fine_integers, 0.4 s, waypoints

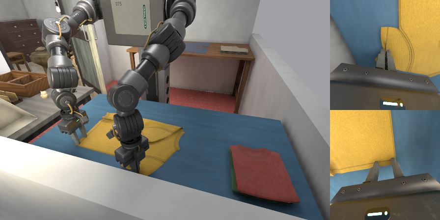R 590 -56 19, -4 0 -100, 100 4 -4, 34. L 650 250 15, 1 0 -100, -94 33 -1, 4. Base. Camera 989 496 527, -79 -29 -54, -34 94 -1
59006,-5614,1854,-21544,-22536,404,3400,64996,25046,1480,-18164,25601,-121,360,0,0,0

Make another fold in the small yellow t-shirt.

58993,-5620,1252,-21552,-22543,403,3400,65032,25035,1417,-18198,25625,-81,52,-6,0,0
